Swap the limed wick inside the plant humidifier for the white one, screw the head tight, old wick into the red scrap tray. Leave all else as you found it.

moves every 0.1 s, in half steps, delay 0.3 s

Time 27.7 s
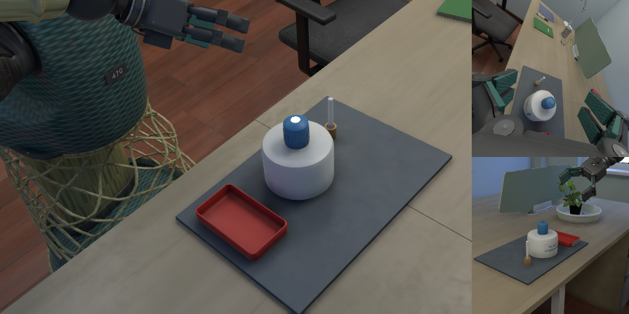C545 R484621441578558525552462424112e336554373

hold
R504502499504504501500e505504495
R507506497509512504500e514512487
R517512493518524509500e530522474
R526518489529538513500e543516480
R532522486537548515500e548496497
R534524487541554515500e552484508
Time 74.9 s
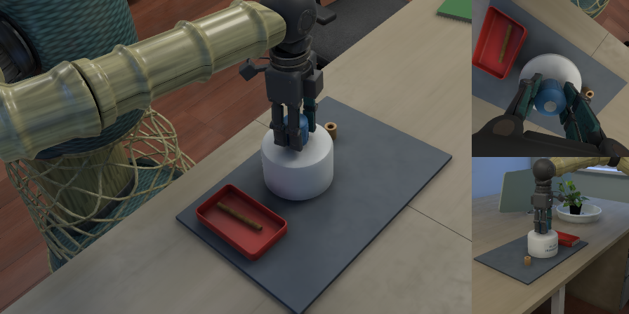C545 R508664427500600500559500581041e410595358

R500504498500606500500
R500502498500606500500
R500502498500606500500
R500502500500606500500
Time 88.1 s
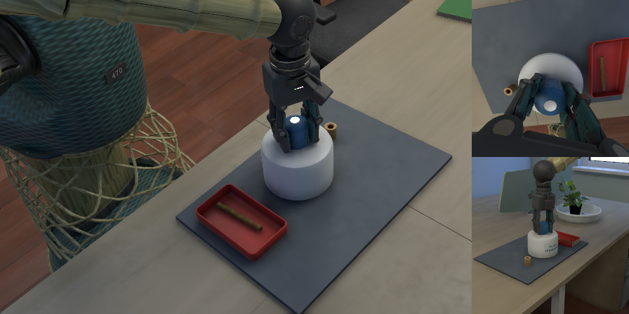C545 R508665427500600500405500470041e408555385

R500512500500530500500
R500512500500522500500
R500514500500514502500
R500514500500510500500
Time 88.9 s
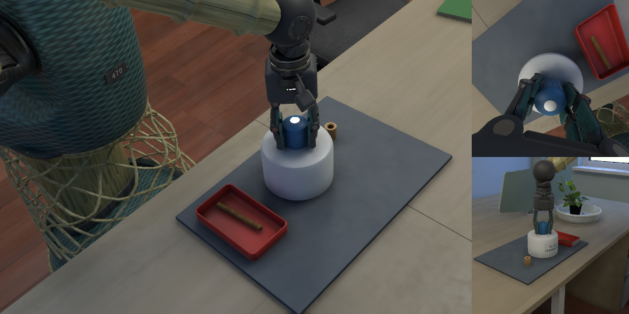C545 R508665427500600500400500506041e408549392

R500514500500508500500
R500512500500508500500
R500512500500510500500
R500512500500510500500
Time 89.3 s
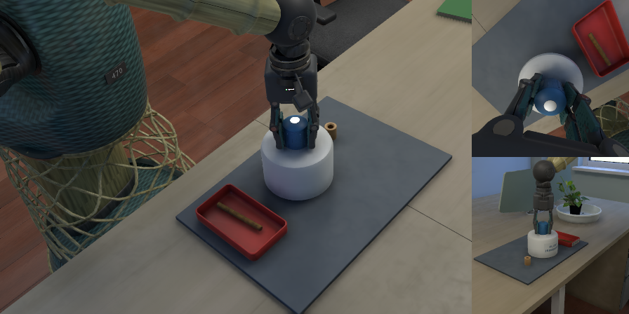C545 R508665427500600500401500512041e408549393

R500500500500500500500
hold
hold
hold
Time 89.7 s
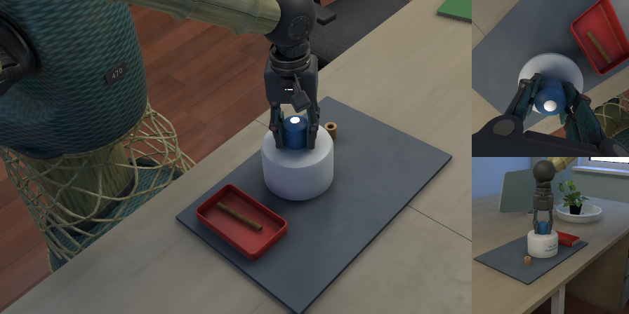C545 R508665427500600500401501516042e409548393

hold
R500500500500498500524
hold
hold
hold
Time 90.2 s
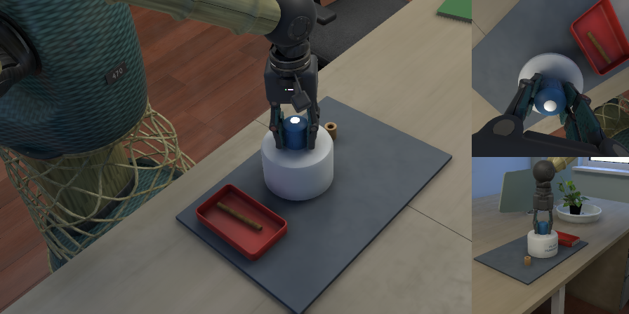C545 R508665427500600500401500515041e408548393

hold
R500490502
R500474502500500500506
R498454502500496498500
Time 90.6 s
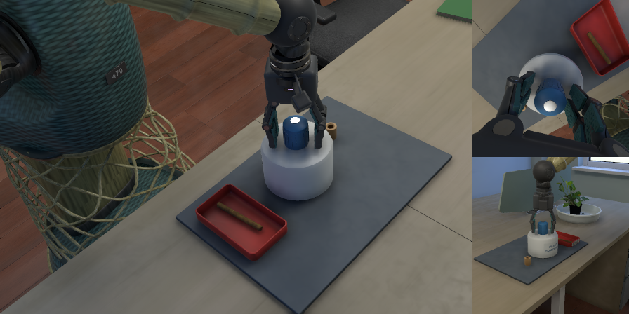C545 R508665427500600500401500514066e408548393

R494442501499490494510
R486442503495476485500
R479450506489462476509
R471458507482450467500
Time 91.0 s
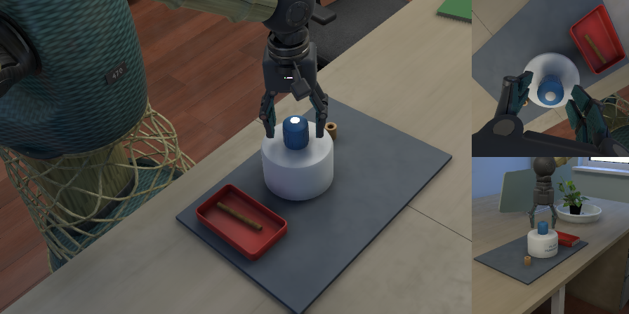C545 R508658427502600499401502512075e406546393

R467464508477442464509
R465466509473440464500
R465466509467442465505
R467466508463446466500
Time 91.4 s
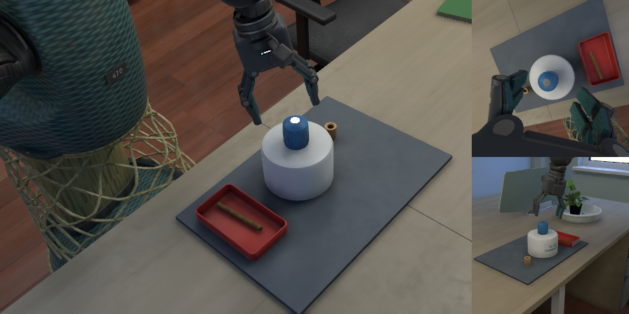C545 R503648428523597493405521479091e391541392

R469468508464452468500e426492496
R477478506471464477500e448516471
R486486503479478486500e469518475
R494494501489490494500e486508490
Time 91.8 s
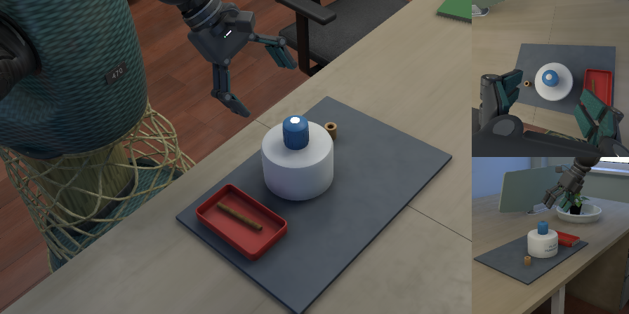C545 R495640430552584486431532435100e371536392

hold
R500500502500500500500
hold
R500500500
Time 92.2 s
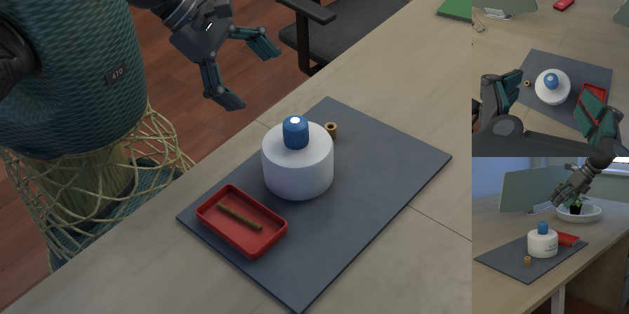C545 R493637431562577484445528422100e363539388

hold
hold
hold
hold
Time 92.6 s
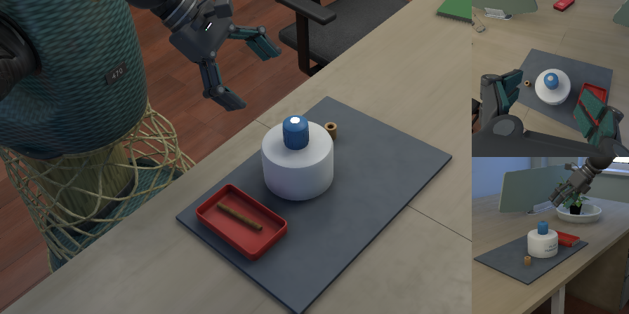C545 R493637431562577484445529422100e363539388

hold
hold
hold
hold
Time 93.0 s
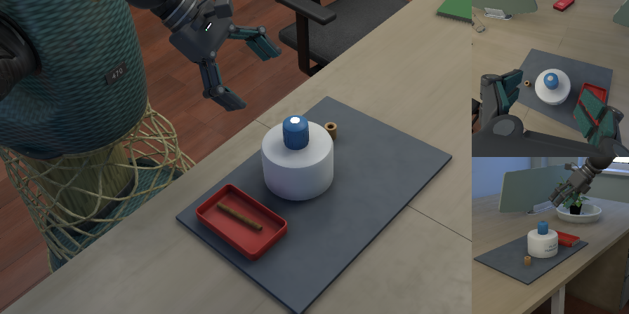C545 R493637431562577484445529422100e363539388

hold
hold
hold
hold
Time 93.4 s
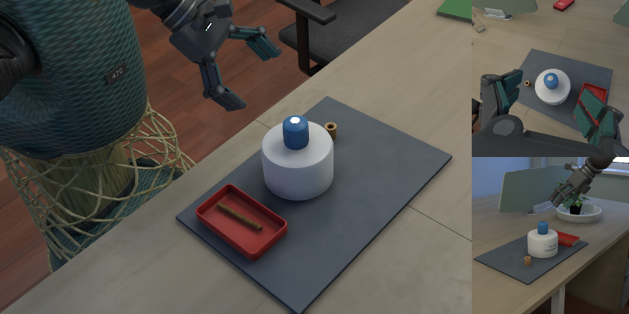C545 R493637431562577484445529422100e363539388

done
